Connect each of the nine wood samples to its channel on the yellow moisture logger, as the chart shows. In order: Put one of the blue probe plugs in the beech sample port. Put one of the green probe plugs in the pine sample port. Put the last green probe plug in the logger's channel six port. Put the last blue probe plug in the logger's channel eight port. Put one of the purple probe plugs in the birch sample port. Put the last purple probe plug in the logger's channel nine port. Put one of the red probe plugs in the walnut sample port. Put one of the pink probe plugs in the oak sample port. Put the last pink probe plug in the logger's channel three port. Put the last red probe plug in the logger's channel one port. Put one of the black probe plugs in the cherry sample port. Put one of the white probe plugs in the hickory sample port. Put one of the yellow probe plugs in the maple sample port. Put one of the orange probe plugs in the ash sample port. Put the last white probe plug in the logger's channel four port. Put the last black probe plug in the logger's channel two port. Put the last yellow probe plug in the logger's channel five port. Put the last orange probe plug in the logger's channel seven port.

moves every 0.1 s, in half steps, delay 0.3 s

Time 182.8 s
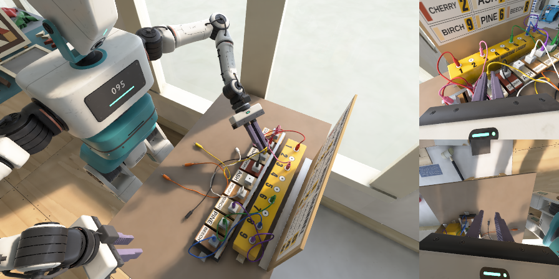C554 R443659278519596518432500574033e355604261 L545680366544554428415500447011e503617483

L500526500506498503500
L502534499507500505500
L502540499508500507500
L501542502
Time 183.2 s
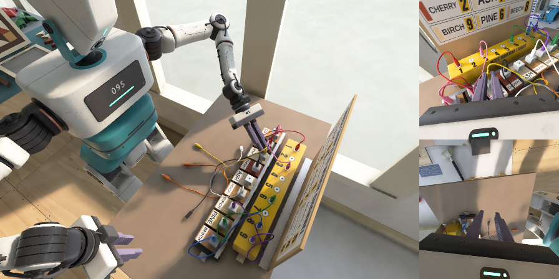C554 R442659278519596518432500574033e355604261 L545680365545554429415500447011e503617483

L501540502508498507500
L501534502
L501524502506498506500
L501516502
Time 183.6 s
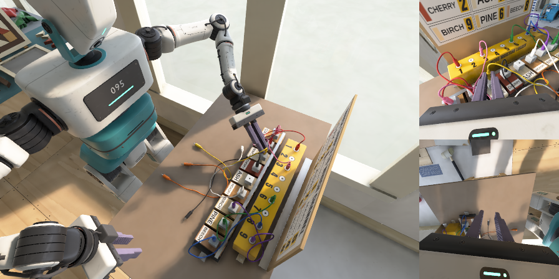C554 R442659278520596518432500574033e355604261 L546680365545554429415501447011e503617482

L501510502502500504500
L501508502
hold
hold
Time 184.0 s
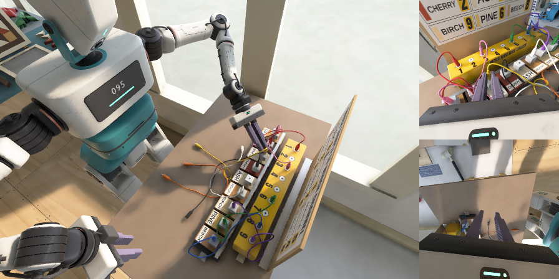C554 R442659278519596518433500574033e355605261 L546680365544555430415500447011e504617482

hold
hold
L501508502503498501500
L501514502499498498500
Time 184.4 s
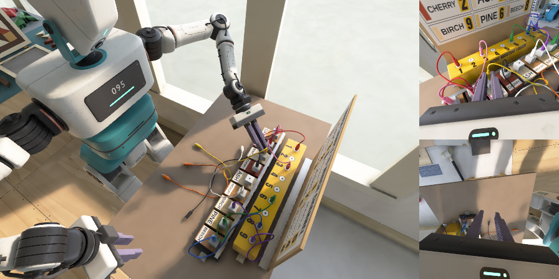C554 R443659278519596518433500574033e355604261 L546680365544555429415500447011e503617482

L499522503494498497500
L500530504494500497500
L498536505495500498500
hold
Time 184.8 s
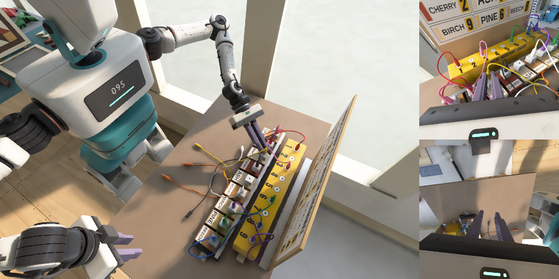C554 R442659278519596518432500574033e355604261 L545680365546552428415500447011e503618483

L499532503
hold
hold
hold
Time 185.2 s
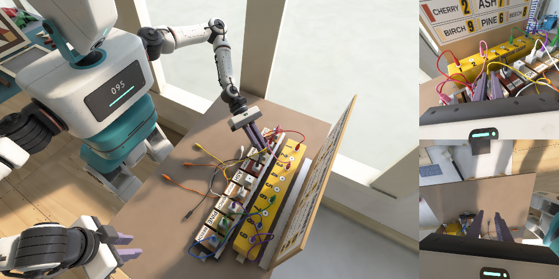C554 R442659278519596518432500574033e355604261 L545682366547546425415500447011e501622484

L499518503507500505500
L499510503508500507500
L499502503508500507500
L499496503507498505500
L499494503
